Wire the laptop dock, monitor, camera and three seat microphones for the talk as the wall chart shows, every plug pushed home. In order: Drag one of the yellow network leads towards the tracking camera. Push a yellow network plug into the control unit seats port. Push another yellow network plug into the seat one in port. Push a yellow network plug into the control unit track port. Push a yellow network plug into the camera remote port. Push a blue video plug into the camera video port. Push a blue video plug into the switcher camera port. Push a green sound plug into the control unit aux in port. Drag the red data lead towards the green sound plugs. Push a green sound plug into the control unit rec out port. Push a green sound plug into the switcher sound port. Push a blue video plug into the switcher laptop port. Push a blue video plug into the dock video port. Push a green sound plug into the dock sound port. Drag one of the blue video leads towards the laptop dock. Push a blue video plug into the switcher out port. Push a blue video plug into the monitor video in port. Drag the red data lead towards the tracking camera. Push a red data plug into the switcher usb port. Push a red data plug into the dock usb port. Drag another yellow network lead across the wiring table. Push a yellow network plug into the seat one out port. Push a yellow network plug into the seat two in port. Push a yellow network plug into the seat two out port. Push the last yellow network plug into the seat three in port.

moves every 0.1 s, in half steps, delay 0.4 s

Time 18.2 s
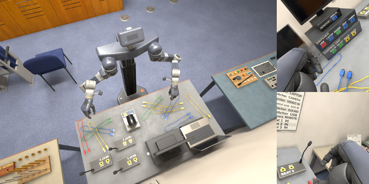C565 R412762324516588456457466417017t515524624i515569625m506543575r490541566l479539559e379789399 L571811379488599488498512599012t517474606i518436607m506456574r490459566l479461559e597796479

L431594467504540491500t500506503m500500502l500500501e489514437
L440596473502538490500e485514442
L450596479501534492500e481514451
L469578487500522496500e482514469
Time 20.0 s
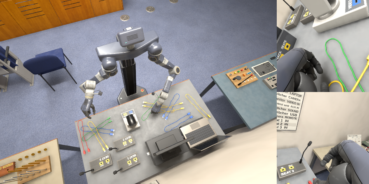C565 R411762324516588456457466417017t515524624i515569625m506543575r490541566l479539559e379789399 L541857364500600500559500581009t517471606i518436608m506457574r490460566l478461559e592803454

L501554492
L502544494
L501534498
L499526502
L501514503
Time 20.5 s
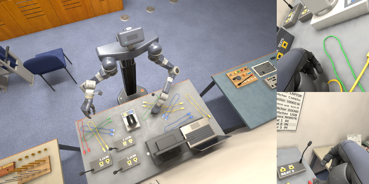C565 R411762324516588456457466417017t515524624i515569625m506543575r490541566l479539559e379789399 L542863363500600500559500581009t517471606i518436608m506457574r490460566l478461559e591805453

hold
Li500499501
hold
Lt500496500i500503501
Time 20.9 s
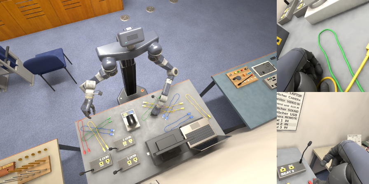C565 R411762324516588456457466417017t515524624i515569625m506543575r490541566l479539559e379789399 L542871362500600500559500581009t517471606i518436607m506457574r490460566l478461559e588807452

Lt500495500i500504501
hold
Lt500497500i500504500
Li500504500
Li500504500
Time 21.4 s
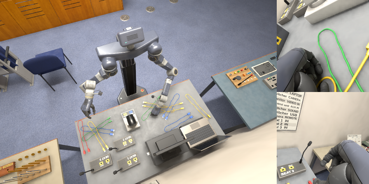C565 R411762324516588456457466417017t515524624i515569625m506543575r490541566l479539559e379789399 L541871362500600500559500581007t517469606i518437607m506457574r490460566l478461559e588807452

Lt500498500i500504501
Lt500498500i500504501
Lt500497500i500504501
Lt500497500i500504500
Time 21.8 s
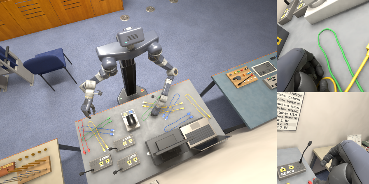C565 R411762324516588456457466417017t515524624i515569625m506543575r490541566l479539559e379789399 L541871362500600499559501581001t517465606i518441607m506457574r490460566l478461559e588807452

Lt500497500i501504500
Lt500497500i500504500
Lt500496500
Li500504500
Lt500498499i500502499
Lt501496497i501504497m500500498r500499498l501500498
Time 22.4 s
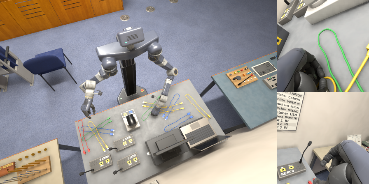C565 R411762324516588456457466417017t515524624i515569625m506543575r490541566l479539559e379789399 L541871362500600499559501581000t518462606i519447607m506457574r490460566l478461559e588807452

Lt501495497i501505497m500500497r500500497
Lm500500497l501500497
Lm500500497r500500497
Lm500500497r500500497l500500498
Lm500500497r500500497l500500498
Lt501494497m500500497r500500497l500499498
L503496503t501491496i502508496m500500497l501499498
L503486503t501491495i502509495m500500497r500499498l501499498e510490496
L501476503r500499498l500499498
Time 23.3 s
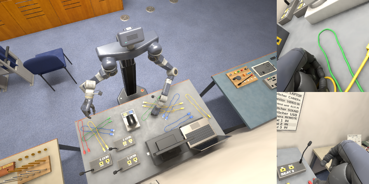C565 R411762324516588456457466417017t515524624i515569625m506543575r490541566l479539559e379789399 L541871362500600499559501581000t517461607i519447608m506457569r490460562l479461556e588807452

L501470503m500499498
L501462503r500499498l500499498
L499452502m500499498l500499499
L499452502m500499499r499499499
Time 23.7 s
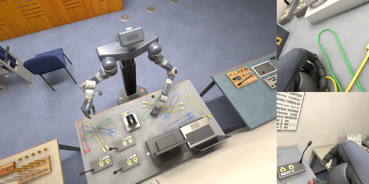C565 R411762324516588456457466417017t515524624i515569625m506543575r490541566l479539559e378789399 L542870362500600500559500581000t519461607i521447608m506457566r490460559l479460553e589806452

L501460503r499499499
L501476503r499498499
L499492502
hold
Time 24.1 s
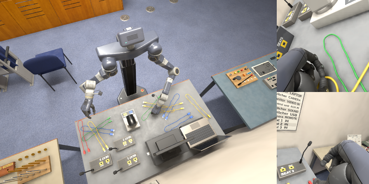C565 R411762324516588456457466417017t515524624i515569625m506543575r490541566l479539559e378789399 L542861362500600500559500581000t518461607i520447608m506455563r490459557l478458551e592803452

hold
L510472506494500498500
L522442509488500497500
L530422512484500498500e524478536
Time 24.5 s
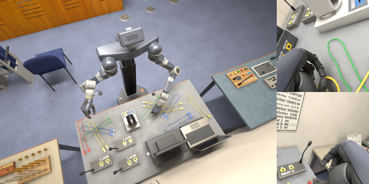C565 R411762324516588456457466417017t515524624i515569625m506543575r490541566l479539559e378789399 L542856362500600500559500581000t518461607i520447608m506455563r490457556l478458551e592803452

L533414514482500497500e525474539
L535410514480500496500e523474540
L535410514480500496500e519476538
L533408514480500496500e517476537
